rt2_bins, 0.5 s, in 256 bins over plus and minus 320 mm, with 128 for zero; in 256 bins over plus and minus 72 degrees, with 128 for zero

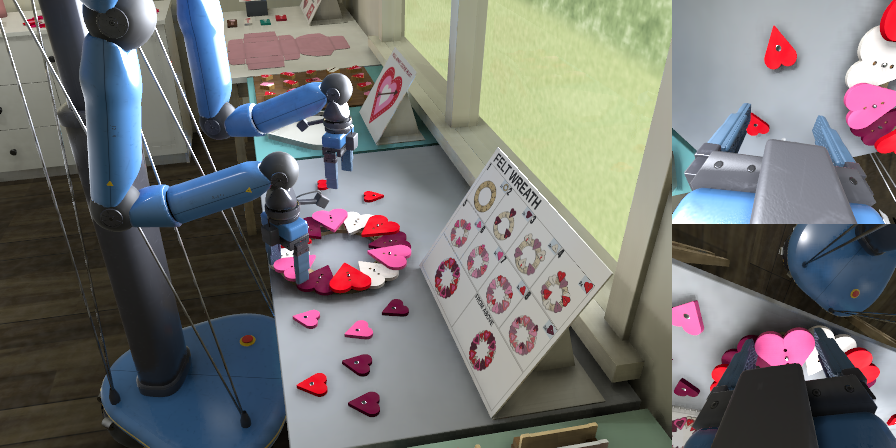R 306 -175 34, -1 0 -100, -74 67 0, 82. L 379 180 66, 0 0 -100, -27 -96 0, 90. Base. Camera 551 -1211 795, -11 84 -53, 99 11 -4

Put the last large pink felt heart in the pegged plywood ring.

0 128 128 126 128 127 128 10 128 128 128 128 128 128 10 128 128 128
